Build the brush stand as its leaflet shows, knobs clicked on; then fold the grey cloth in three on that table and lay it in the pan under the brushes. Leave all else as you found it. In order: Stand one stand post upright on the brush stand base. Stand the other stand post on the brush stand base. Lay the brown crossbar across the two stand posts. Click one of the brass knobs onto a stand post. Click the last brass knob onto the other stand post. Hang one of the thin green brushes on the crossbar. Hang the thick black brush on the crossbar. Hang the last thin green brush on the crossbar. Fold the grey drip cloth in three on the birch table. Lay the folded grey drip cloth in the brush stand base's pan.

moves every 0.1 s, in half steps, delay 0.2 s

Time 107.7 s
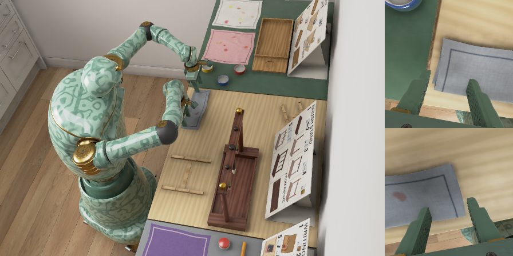C553 R448900555509600500474502403048e438829484 L463901605507600495474497403049e409849657

R502528499 L503528497
R497520500 L498520501
R499512498502500499500 L498512501
R500506500 L500508500500500500500
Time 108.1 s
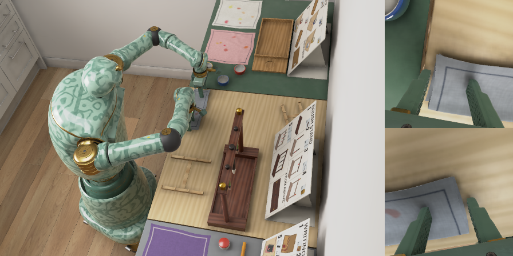C553 R450907555501600503474503403048e438835483 L466908604499600497474496403049e413852654

hold
hold
R501508502500500500493 L499508498498500501493
R502508506 L498508494
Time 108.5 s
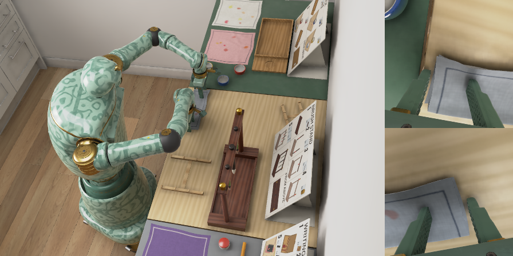C553 R450907555501600503474503403048e438835483 L466908604499600497475497403049e413852654

R503506510504500499493 L498508491497500500493
R502506512504500499493 L497508490
R502506512504500499493 L498508491496502501493
R502506512503500497493 L497508490
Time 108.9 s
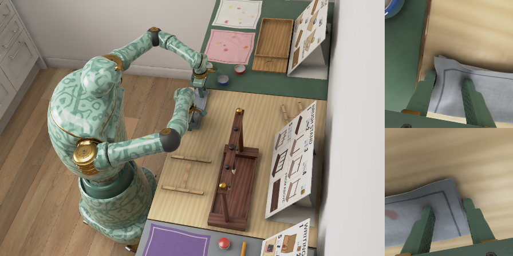C553 R450907555501600504474504404036e438835483 L466908603499600497475496403036e413852654

R502506512504500499493 L498508488496500501493
R502506512506500498493 L497508487
R502506512506500498493 L497508487493500501493
R502508512506500498493 L496508485
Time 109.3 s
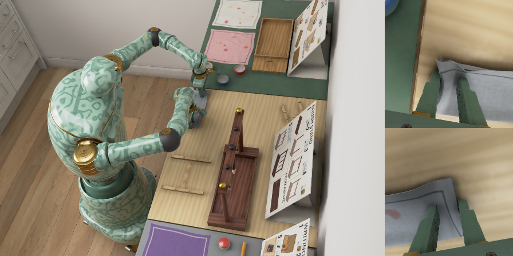C553 R451907557502600506474506404024e438835484 L465908602499600495474495403023e413852654

R503508513504500499493 L497510490496500501493
R503508513504500499493 L497510487
R503508510503500500494 L498510491498500501496
R502508506503500500495
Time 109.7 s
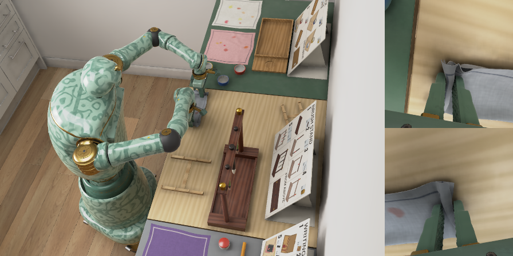C553 R451907558502600507475508404013e438836484 L465908600498600493474493404010e413853654

L499510498498500501497
R501504502502500499497 L499506498
R502482499497500497500 L497484497499500498500
R505456493493502495500 L500458494502500493500
